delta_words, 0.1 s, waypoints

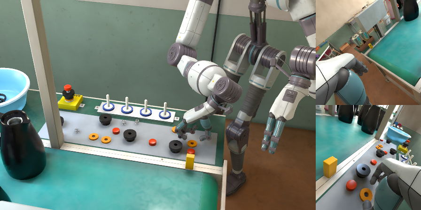R 170 969 1078, -1 99 -16, -100 1 8, 30, tips 25 23 133, 25 93 135, 9 54 93. L 394 741 860, 0 100 0, 51 0 86, 119, tips 21 14 152, 30 -130 154, 6 -130 154. Base. Camera 992, 2 59 80, 100 -3 0

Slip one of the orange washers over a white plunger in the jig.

R left 2 down 14 near 2 tipaway 0t500501500i500499500m500500500 L down 1m500500500 B500501500
